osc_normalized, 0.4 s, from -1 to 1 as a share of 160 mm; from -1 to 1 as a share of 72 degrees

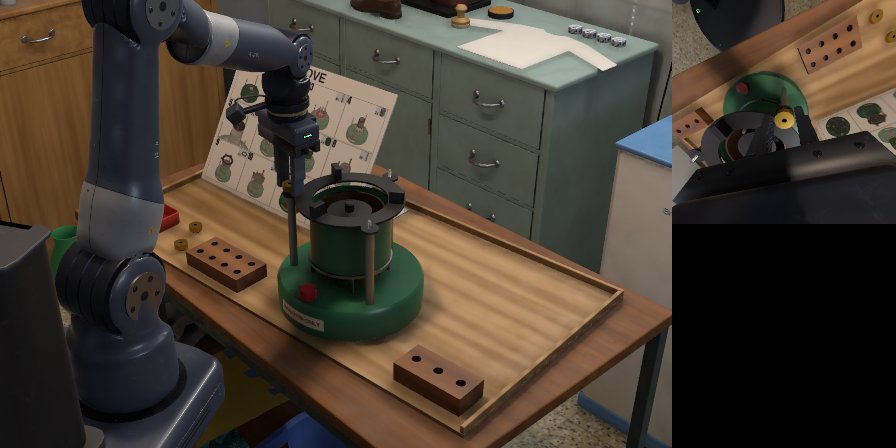R 445 -102 226, -1 0 -100, 58 82 0, 32. Base. Camera -803 -616 946, 81 28 -51, 32 -95 -2

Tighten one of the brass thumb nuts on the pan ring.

[0.002, 0.003, 0.003, 0.000, 0.001, -0.212, 0.62, 0.000, 0.000, 0.000]
